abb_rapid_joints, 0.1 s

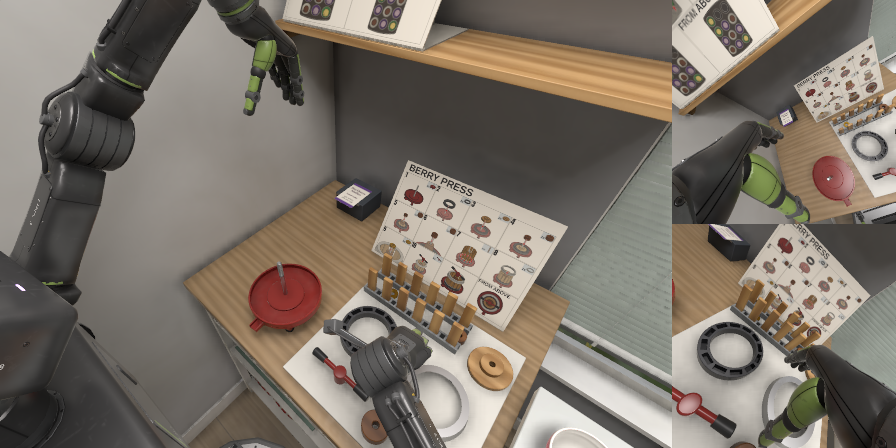R joints 58 60 -57 130 48 -87 62, 439 -220 982, 0 0 -100, 100 0 0, 96, tips 15 -12 123, 21 106 124, 4 106 125, -13 107 122, -28 104 102. L joints 137 4 -86 30 96 -113 32, 501 98 1419, -22 -4 -97, -97 -9 23, 96, tips 15 12 123, 21 -106 124, 4 -106 125, -13 -107 122, -28 -104 102. Torso joints 439. Base. Camera 146 -322 1651, 56 46 -69, 62 -78 -2
T_ROB_R: MoveAbsJ [58.1,59.6,-57.1,130.4,47.7,-86.6,62.0], vmax, fine, tool0;
T_ROB_R: g_MoveTo 96.0;
T_ROB_R: Set_thumb [14.9,-12.0,123.1];
T_ROB_R: Set_index [21.1,105.6,124.2];
T_ROB_R: Set_middle [3.9,106.3,125.3];
T_ROB_R: Set_ring [-12.6,106.7,121.6];
T_ROB_R: Set_little [-28.2,104.3,102.2];
T_ROB_L: MoveAbsJ [136.7,3.9,-86.3,29.5,95.9,-112.8,32.5], vmax, fine, tool0;
T_ROB_L: g_MoveTo 96.0;
T_ROB_L: Set_thumb [15.1,12.0,123.1];
T_ROB_L: Set_index [21.1,-105.6,124.2];
T_ROB_L: Set_middle [4.0,-106.2,125.3];
T_ROB_L: Set_ring [-12.5,-106.9,121.5];
T_ROB_L: Set_little [-28.1,-104.4,102.2];
Set_torso [439.4];
Set_base [0.0,0.0,0.0];

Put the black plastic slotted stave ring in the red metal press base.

T_ROB_R: MoveAbsJ [57.6,61.0,-56.8,130.8,48.1,-85.6,61.8], vmax, fine, tool0;
T_ROB_L: MoveAbsJ [137.1,2.9,-86.2,29.2,95.9,-113.0,33.0], vmax, fine, tool0;
Set_base [9.1,47.6,1.6];
